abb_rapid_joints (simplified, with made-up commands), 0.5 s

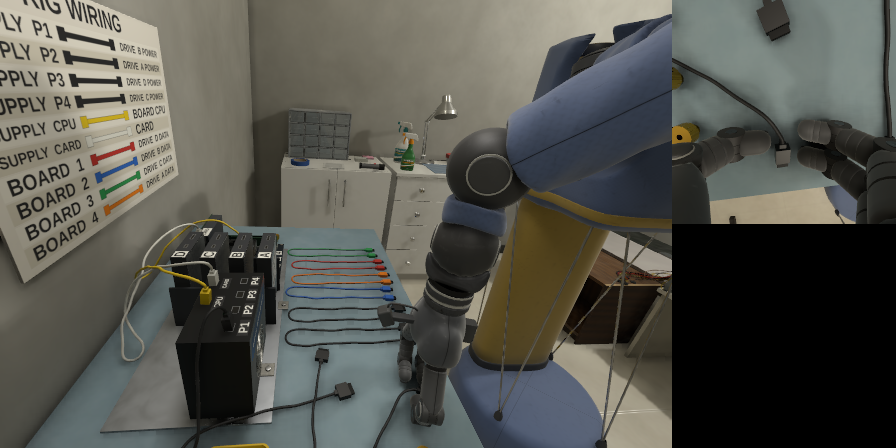R joints 107 13 121 112 49 1 -20, 475 -726 806, 1 -6 -100, -98 19 -2, 26, tips 0 -24 159, 15 22 160, -15 25 162. Torso joints 684. Base. Camera 787 -902 1231, -91 9 -41, 7 100 7
MoveAbsJ [106.9,12.5,121.2,112.1,49.2,0.8,-20.1], v10, fine, tool0;
g_MoveTo 25.6;
Set_thumb [0.0,-24.5,158.9];
Set_index [15.2,22.5,159.8];
Set_middle [-15.2,24.9,161.8];
Set_torso [683.7];
Set_base [0.0,0.0,0.0];

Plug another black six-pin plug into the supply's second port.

MoveAbsJ [107.2,12.1,120.9,112.6,49.3,0.7,-20.2], v20, fine, tool0;
g_MoveTo 24.6;
Set_thumb [0.0,-24.3,159.1];
Set_index [15.2,23.2,160.2];
Set_middle [-15.2,22.6,160.1];
Set_base [0.0,-0.1,0.0];
